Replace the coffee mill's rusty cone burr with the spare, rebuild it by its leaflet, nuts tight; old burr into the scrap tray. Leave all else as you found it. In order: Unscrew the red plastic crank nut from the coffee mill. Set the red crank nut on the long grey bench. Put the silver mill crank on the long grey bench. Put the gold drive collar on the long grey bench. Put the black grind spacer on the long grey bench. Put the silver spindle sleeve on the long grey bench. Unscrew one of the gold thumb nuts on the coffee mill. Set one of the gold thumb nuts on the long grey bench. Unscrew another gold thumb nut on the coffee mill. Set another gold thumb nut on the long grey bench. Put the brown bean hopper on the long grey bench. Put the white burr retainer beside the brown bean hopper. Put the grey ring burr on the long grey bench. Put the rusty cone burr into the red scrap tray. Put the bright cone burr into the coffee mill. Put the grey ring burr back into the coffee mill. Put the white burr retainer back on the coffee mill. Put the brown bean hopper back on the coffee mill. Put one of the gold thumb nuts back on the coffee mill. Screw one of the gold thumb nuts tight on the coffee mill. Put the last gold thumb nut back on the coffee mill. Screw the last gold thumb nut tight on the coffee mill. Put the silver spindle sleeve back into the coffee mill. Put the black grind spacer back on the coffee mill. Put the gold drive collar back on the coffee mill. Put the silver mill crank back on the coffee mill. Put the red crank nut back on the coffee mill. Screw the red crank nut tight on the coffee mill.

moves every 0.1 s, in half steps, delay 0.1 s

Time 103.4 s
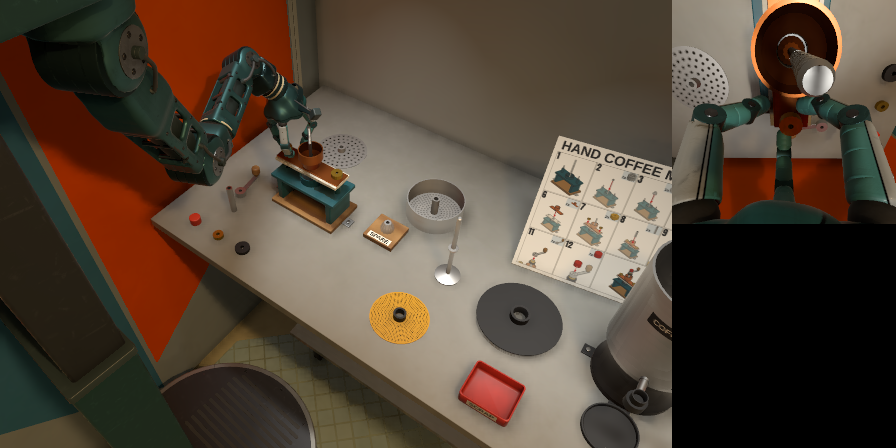C549 R468718499508600495407506463038t500474652i521512652m472516654e432667431

R474502471m507496498
R466502496m508495498
R478500521m503499499
R488500537m499500500
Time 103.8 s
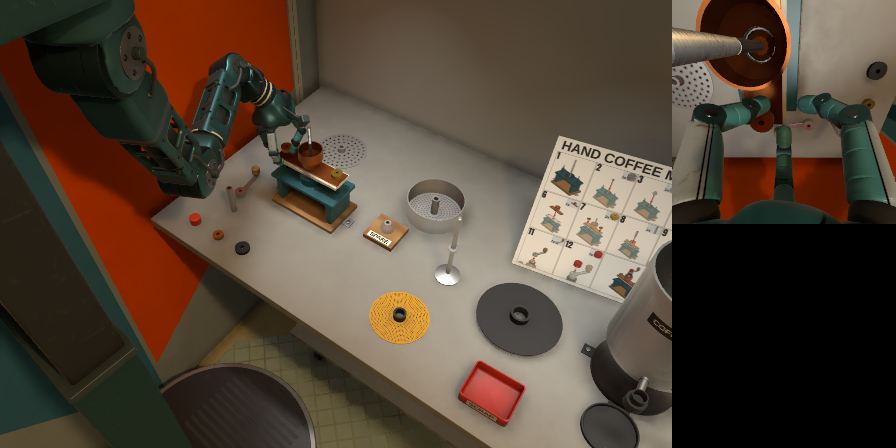C549 R463718496509599493407506463035t500473653i522513653m479512652e430668429

R482500543
R475502541t500506499
R488502537t500509498
R511498530t500509497
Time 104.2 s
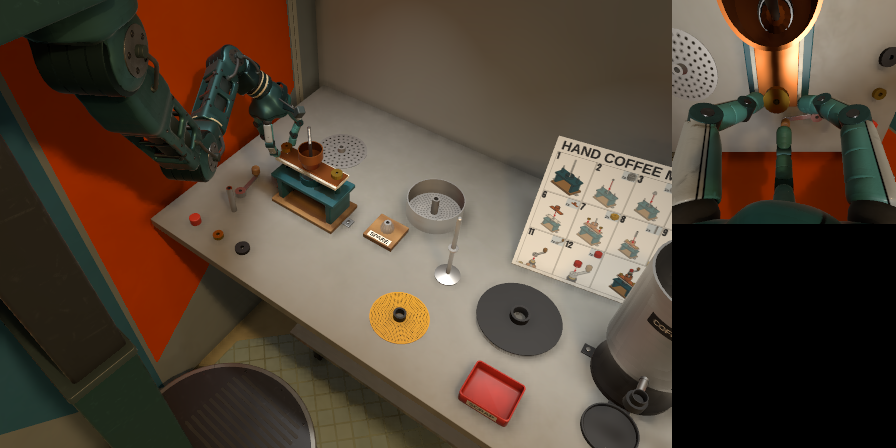C549 R460719505508599493407505462035t500473653i522513653m478513652e430664436

R529496510t500502499
R537500490t500499500
R546500491t500498501
R549500501i495497499
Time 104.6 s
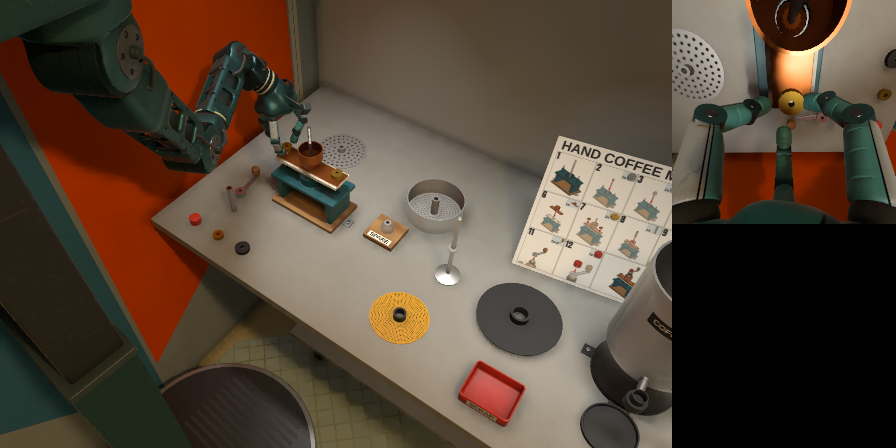C549 R467718505508599493407505463039t500475652i528516654m478513652e433663438

R538500492i493496498
R521500475i493496497
R494500468i498499499
R472498470
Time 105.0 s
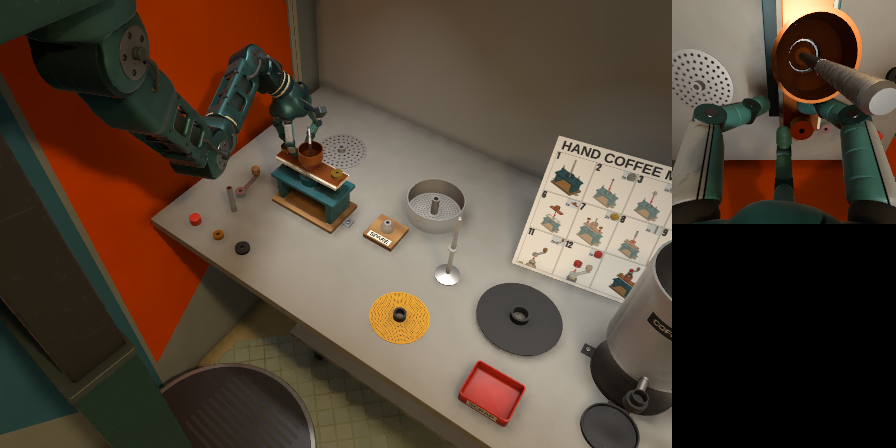C549 R472718502508600495407506463035t500474653i521512652m476514653e434665434

R469500463i501501501
R481502460m506497499
R476502477m508496498
R469502497m507496498
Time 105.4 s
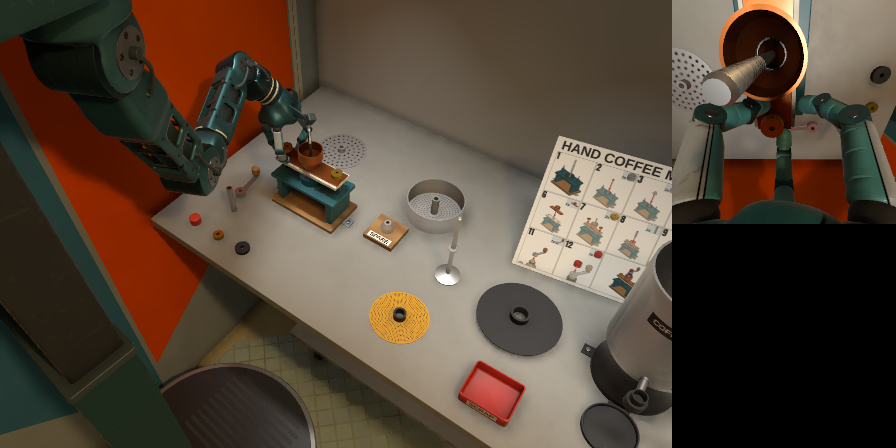C549 R465718495508599494407506462036t500474653i522513653m477513653e431668428

R476500522m502499499
R485500535m499500500
R481500541
R475502537t500506498
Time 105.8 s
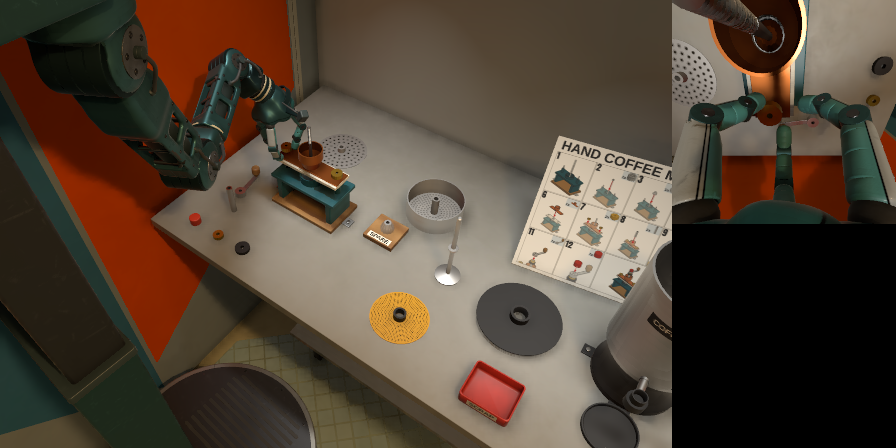C549 R462718501509599494407506463039t500468654i522513653m478512652e430666433

R490502531t500509498
R514500527t500508498
R529498510t500502499
R536500493t500499500
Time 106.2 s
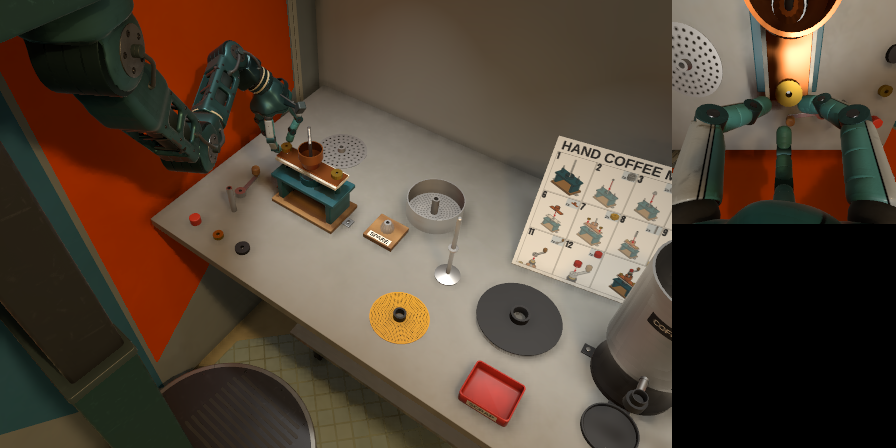C549 R463718506508599493407505462034t500477652i524514653m478513652e431663438

R545498494
R546500502t500498500
R533500492t500499500i493496497
R515500473i493496497
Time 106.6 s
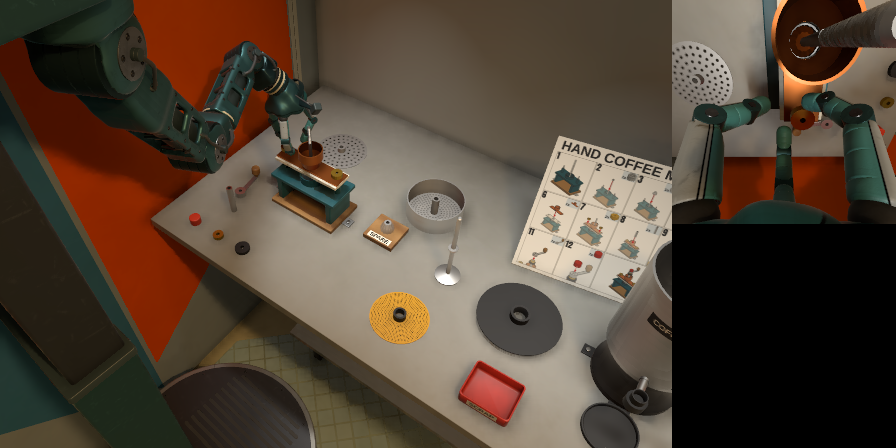C549 R471718504508599494407505462035t500474652i523513653m478513652e435663437

R494500466i498499499
R474500471i501500501
R471502464
R484502463497502499500m506497499
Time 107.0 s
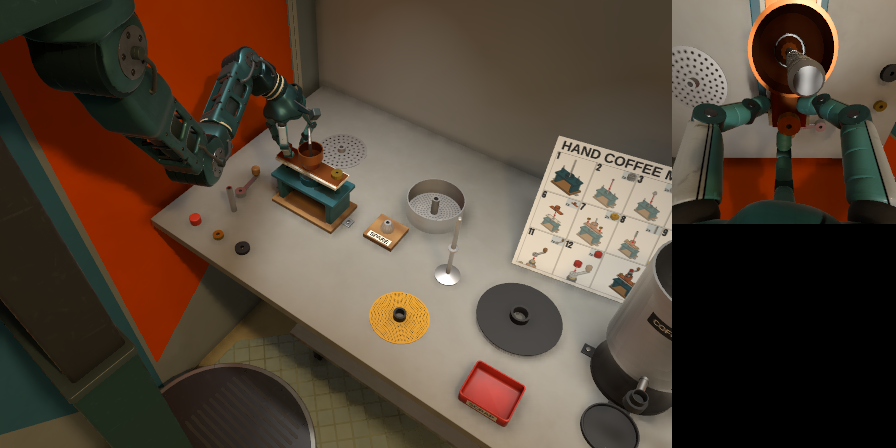C549 R468718499508600494407505462039t500474652i522513652m472516654e432667431

R490502497499516498500m507496498
R492502535502528499500m507496498
R496502536501520497500m506496498
Rm504498499
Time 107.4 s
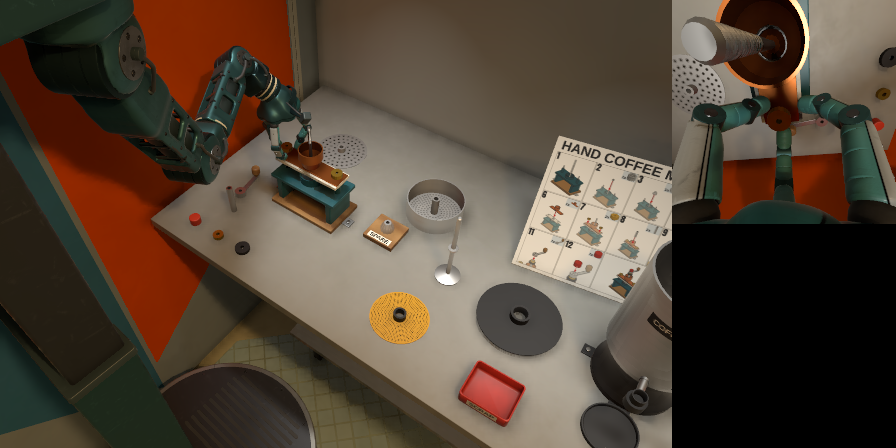C549 R466718501509599494403507475034t500474652i522513653m479512652e432665436

R496500501m499500501
R497496499m498501501
Rt500502501i497499500m501500501
Rt500504500i496497500m504498500
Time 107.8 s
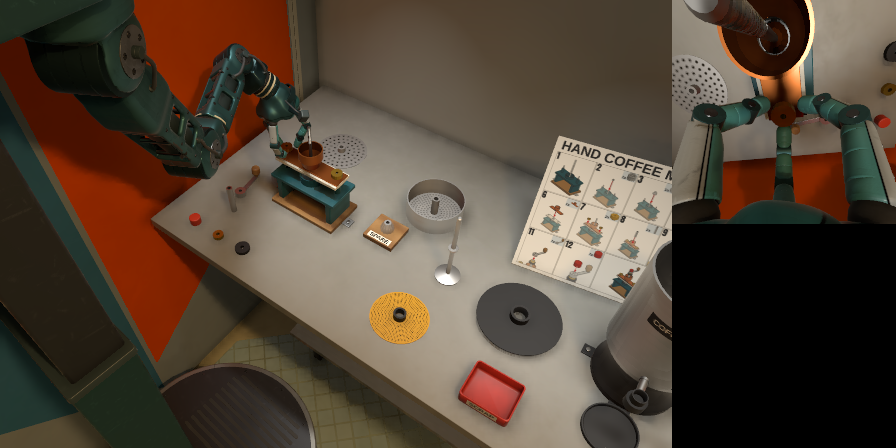C549 R466718501509599494403507475033t500475652i522512653m479512652e432664436

Rt500505500i496497500
Rt500505500i495497500m505497500
Rt500505500i495497500m502499500
Rt500501499i498499499
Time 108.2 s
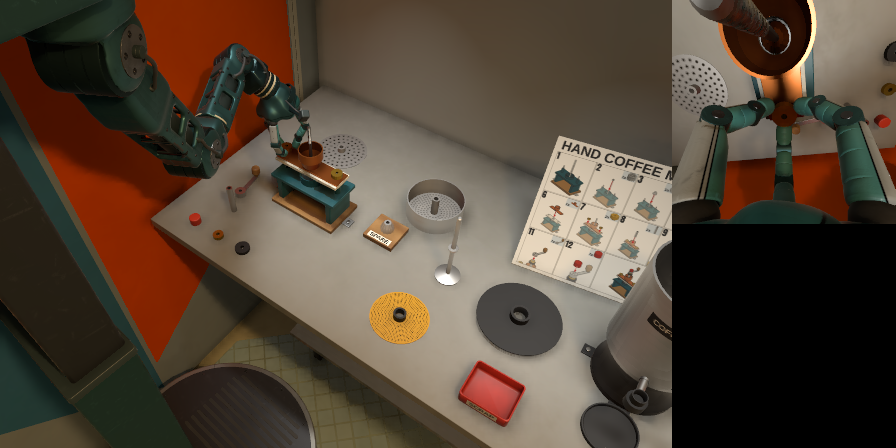C549 R466718502509599494403507475024t500480653i518510653m483510653e432664436

Rt500504498i494496497m506496497
Rt500509496i489494494m512493494
R500500500500498500500t500511495i486492492m515491492
R500498500499486503500m514492492
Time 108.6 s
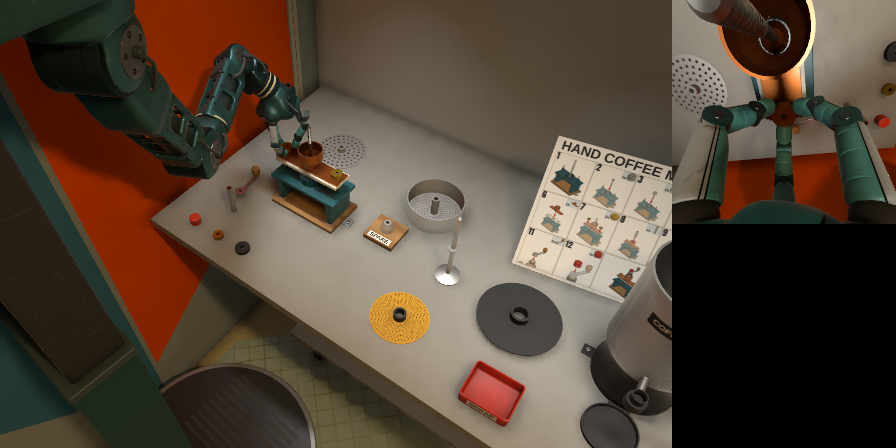C549 R466718502509599494404507475021t500481652i516510652m484509652e432665436

R500496500497470503500m513492493
R500496500497464503500
R500494500498462501500
R500494500498462501500
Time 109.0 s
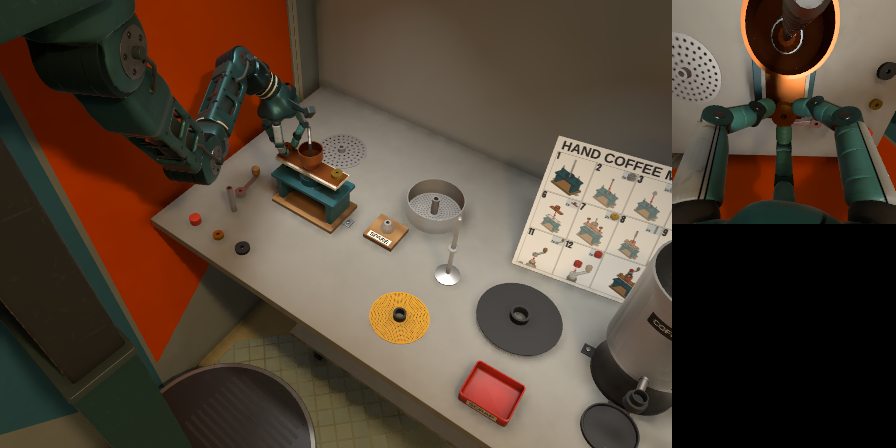C549 R466718502508599494412504452021t500481652i516509652m484509652e432666432

R500492500497464503500
R499490498497472503500
R499482496498480501500
R491472488500494500500
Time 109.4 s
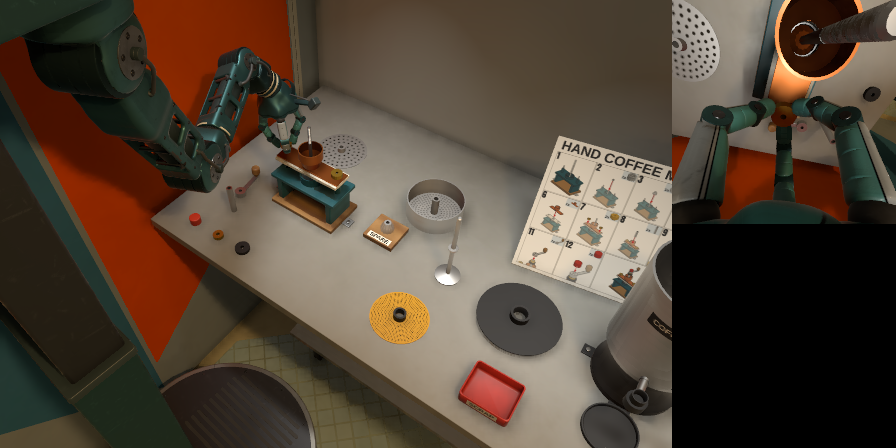C549 R465715501509599493425502434021t500481652i516509652m484509652e432667430

R479466474500506500500
R463480448502516499500i488493494
R452500424502524499500
R456518410502528499500
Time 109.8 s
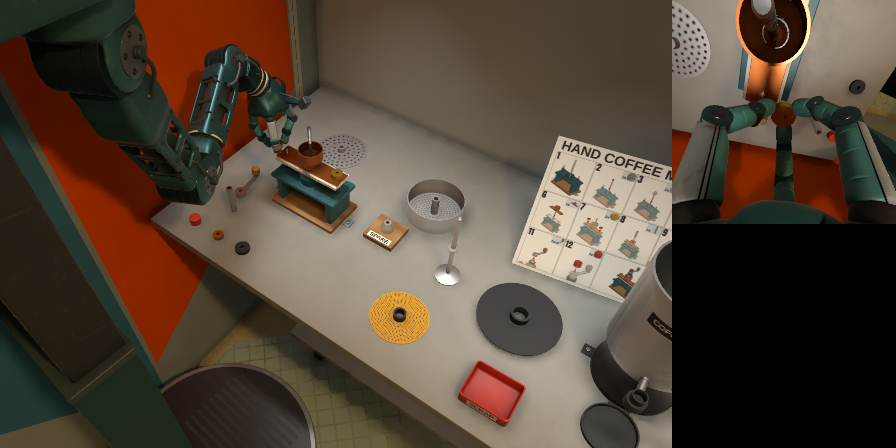C549 R458711491508599494418503442021t500481652i516509652m484509652e429671421

R467530406501530497500
R481540404501530497500
R493548407502530499500
R500552408500530500500
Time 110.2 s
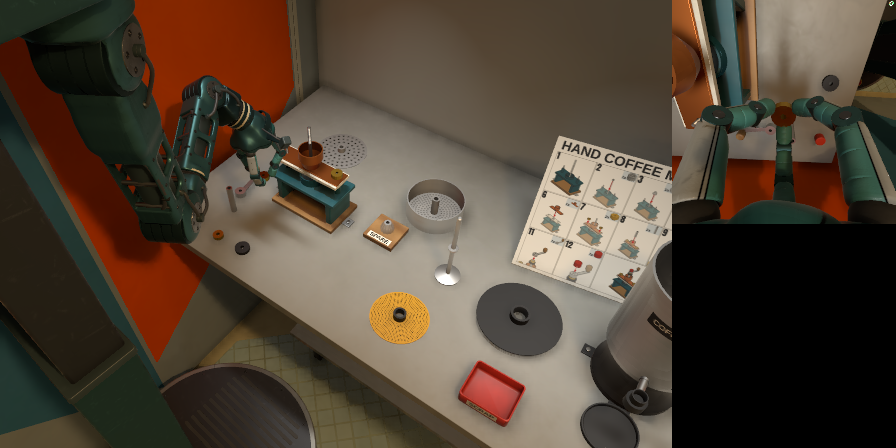C549 R454719470508599495408506462021t500481652i516509652m484509652e425675402

R505554411499528498500
R506558414501528497500
R507564421502528499500
R505576434502520499500
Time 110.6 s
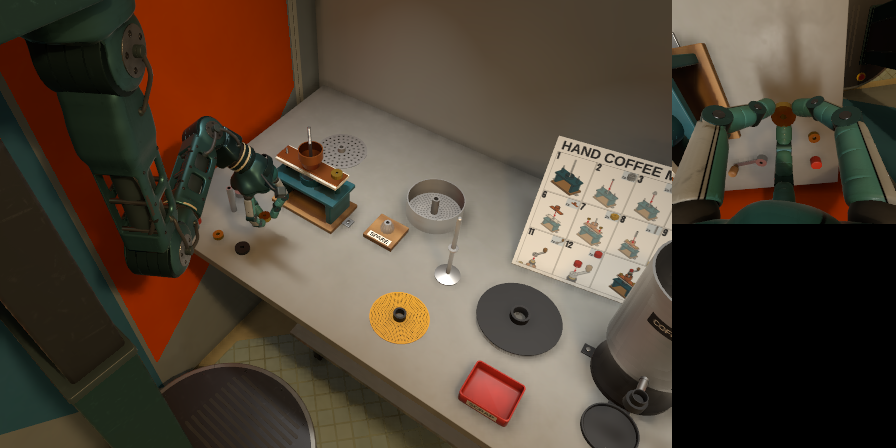C549 R455732451508599494402507483021t500481652i516509652m484509652e423674387

R504582454499512498500
R501576474499506498500m512491493
R500562489m512491493
R499548496m512491493
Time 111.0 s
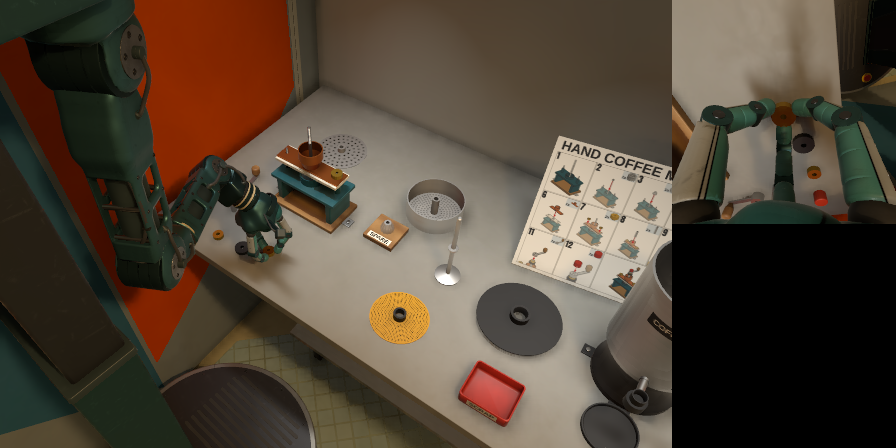C549 R456749444508599493401508488021t500481652i516509652m484509652e422674384

R500534500m512491493
R500516500m512491493
R500504500m512491493
Rm512491493
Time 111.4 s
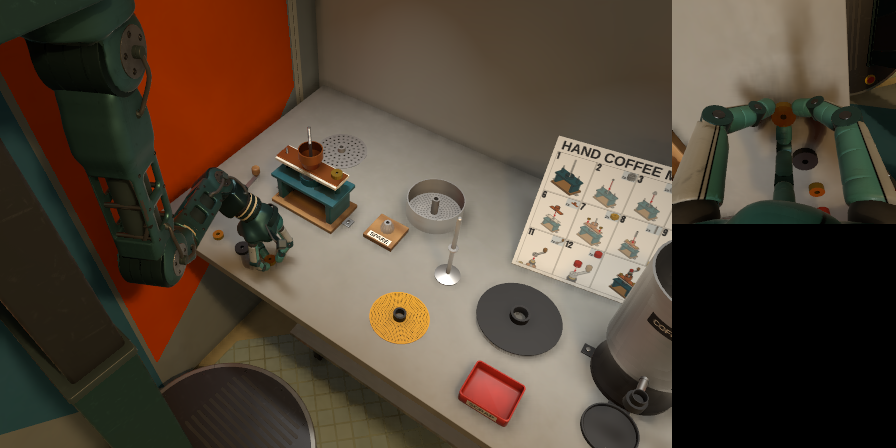C549 R456753444509599494401508488021t500481652i516509652m484509652e423674385

Ri489493494m512491493
Rt500508497i491494496m509493495
Rt500503499i497498499m503498499
Rt500499500i501500500m499500500
Rt500499500m499501500
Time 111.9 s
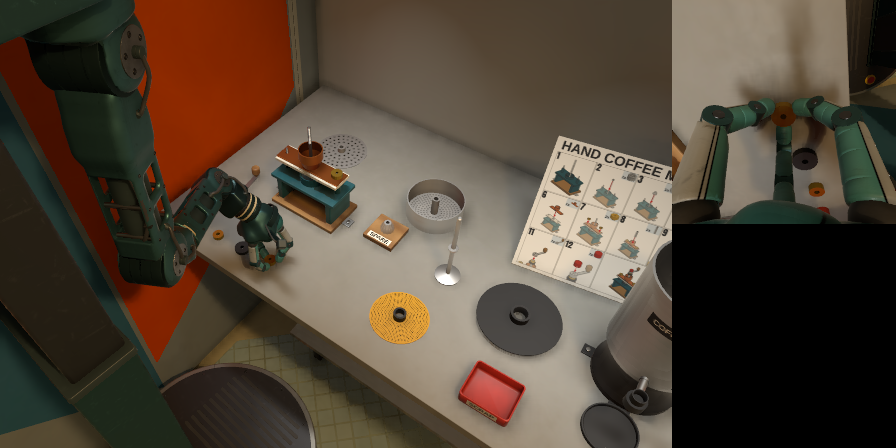C549 R456753444509599494401508488023t500479652i517510652m483510652e423674385

Rt500498500i501501500m499501500
Rt500498500i502501500m498501500
Rt500495500i505503500m494503500
Rt500491500i509505500m489506500
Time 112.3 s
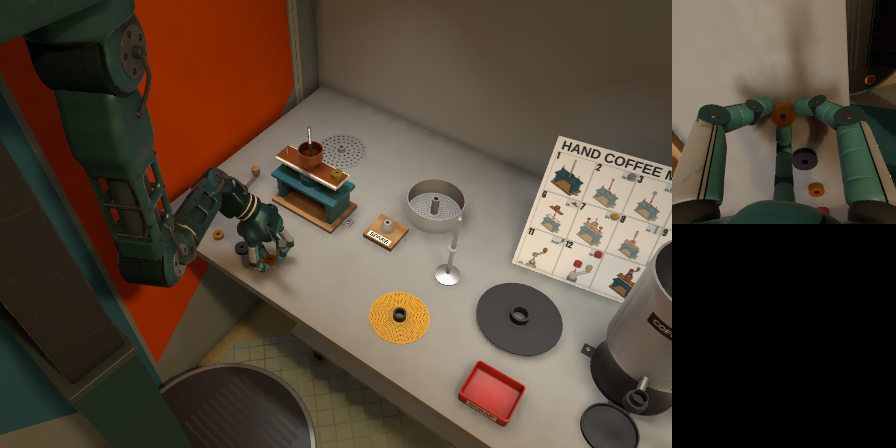C549 R456753444509599493401508488029t500476653i519511652m481511652e423674385

Rt500493500m488507500
Rm489506501
Rm492505501
hold
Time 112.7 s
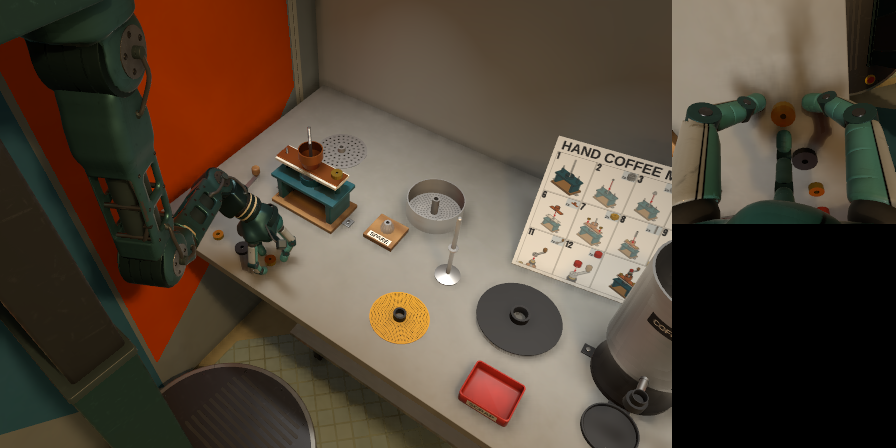C549 R456753444509599494401508488046t500469653i527515652m472516651e423674385

R500496500500502500500
R503464503503508501500m496502502
R511430507503514503500m501499501
R525414514503518503500m504497500
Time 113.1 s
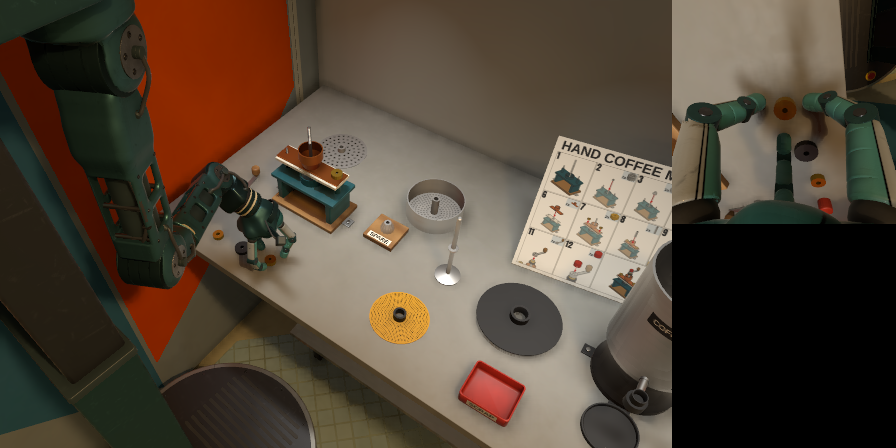C549 R457745445507600495400507494050t500469653i527516652m468519653e422674384

R539412524503522503500m505497500
R551418534504522505500
R562424539504520505500m502499500
R564426540503520503500
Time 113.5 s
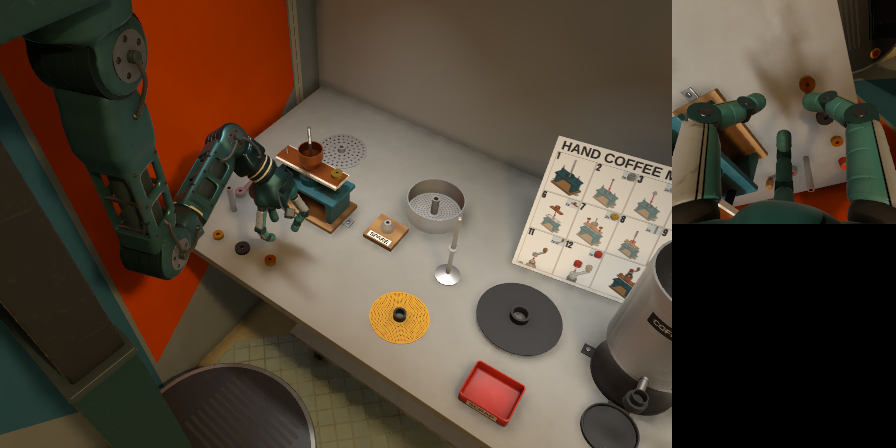C549 R467727452503600498401503510046t500469653i527516652m472516653e424675394

R565426542503522503500
R564434546503522503500
R564444551503524503500
R558460551501530502500
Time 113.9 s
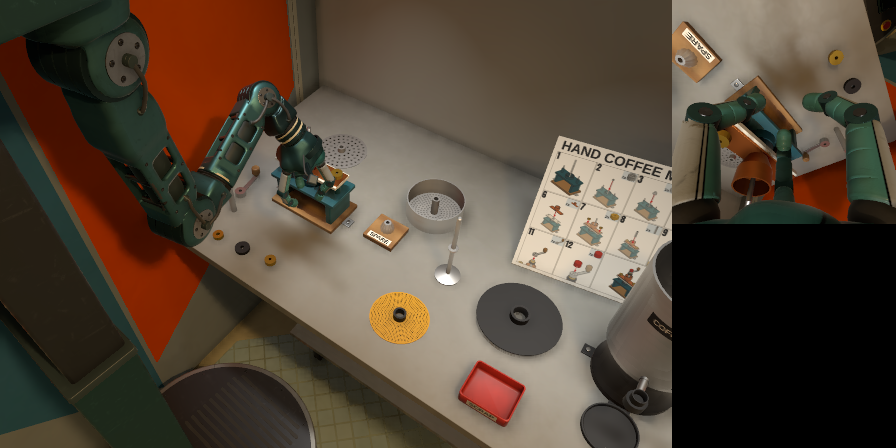C549 R481713462500600500404500527046t500469653i527516652m473516653e433673411

R549476550500534500500
R544488550499536498500
R542494550499536498500
R535506542500538500500
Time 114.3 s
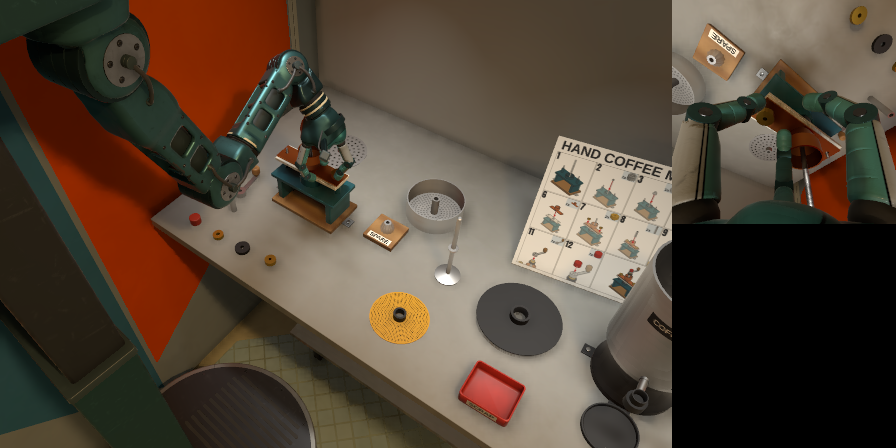C549 R491709473500600500414500552046t500469653i527516652m473516653e443667427

R525516531500538500500
R515518518500536500500
R508516510500536500500
R504516505500538500500
